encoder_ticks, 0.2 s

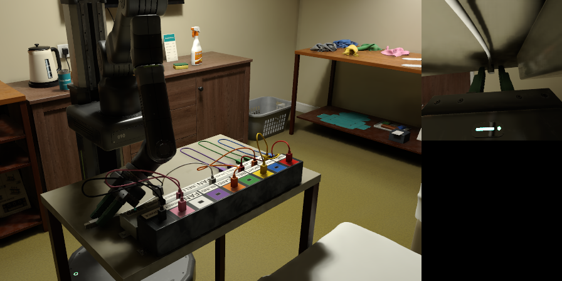R joints 17 67 90 94 -50 -28, 442 -293 18, -4 -78 -62, 100 -6 1, 26. Torso joints 543. Base. Camera 1253 -632 566, -70 61 -38, 66 75 0
2247,2815,3077,3116,1484,1729,26,543,0,0,2048

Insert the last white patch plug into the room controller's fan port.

2246,2817,3076,3117,1485,1729,0,543,0,0,2048
